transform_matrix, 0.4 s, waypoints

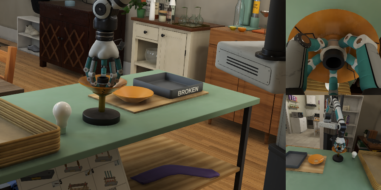R 494 443 131, 0 0 -100, -94 34 0, 47, tips 0 -31 146, 29 -10 147, 19 25 146, -18 25 146, -29 -9 146. Camera -992 922 554, 88 -37 -28, -37 -93 7
matrix: -0.340 -0.941 -0.005 0.494 -0.941 0.340 -0.001 0.443 0.002 0.004 -1.000 0.131; gripper: 0.047; thumb: 0.000 -0.031 0.146; index: 0.029 -0.010 0.147; middle: 0.019 0.025 0.146; ring: -0.018 0.025 0.146; little: -0.029 -0.009 0.146

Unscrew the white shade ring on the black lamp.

matrix: 0.433 -0.901 -0.001 0.494 -0.901 -0.433 -0.001 0.444 0.000 0.002 -1.000 0.132; gripper: 0.032; thumb: 0.000 -0.018 0.140; index: 0.008 -0.002 0.136; middle: 0.005 0.008 0.136; ring: -0.005 0.010 0.137; little: -0.008 -0.003 0.136
